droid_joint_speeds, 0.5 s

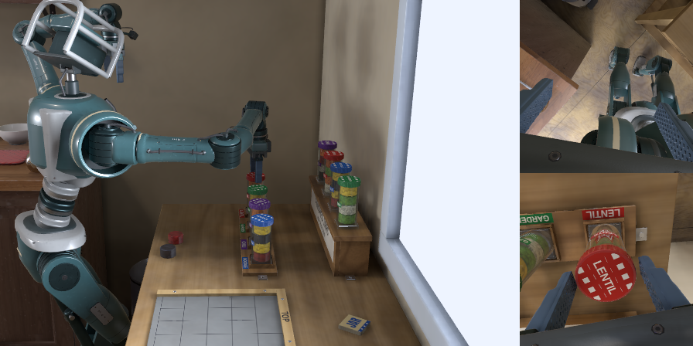R joints 87 34 -78 81 -95 99 66, 540 -184 144, 1 0 -100, 33 94 1, 68. L joints 13 135 32 115 -28 103 -139, 240 258 414, 0 0 -100, 0 -100 0, 110. Torso joints 398. Base. Camera -446 -1796 761, 50 81 -31, 85 -52 2

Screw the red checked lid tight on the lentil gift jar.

[0.01, 0.00, -0.02, -0.01, 0.02, -0.01, -1.58, 0.38, 0.00, 0.00, 0.00, 0.00, 0.00, 0.00, 0.00, 0.00, 0.000, 0.000, 0.000, 0.000]
